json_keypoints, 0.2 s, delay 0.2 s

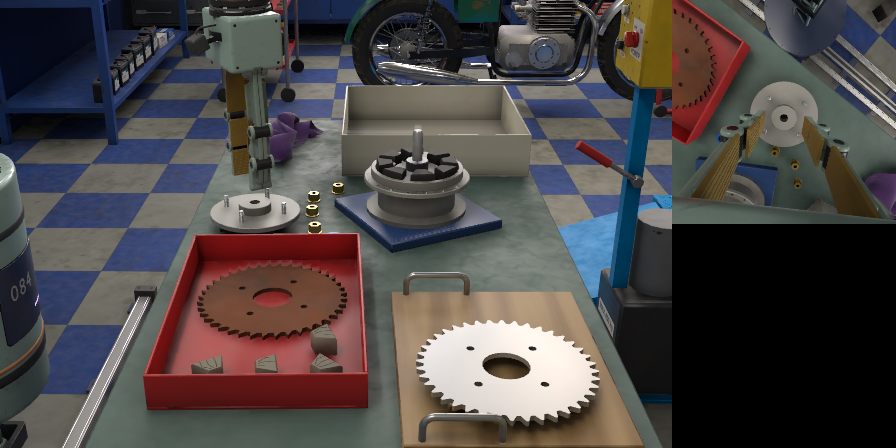R 450 183 100, 1 0 -100, -48 88 -1, 66. Camera 635 -1069 561, -4 91 -41, 100 4 -1
{"arm": {"points": [448.9, 183.5, 220.0, 470.7, 146.0, 100.2, 429.7, 221.0, 99.7]}}

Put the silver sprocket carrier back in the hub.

{"arm": {"points": [453.0, 184.8, 201.2, 473.1, 147.0, 81.2, 432.9, 222.5, 81.2]}}
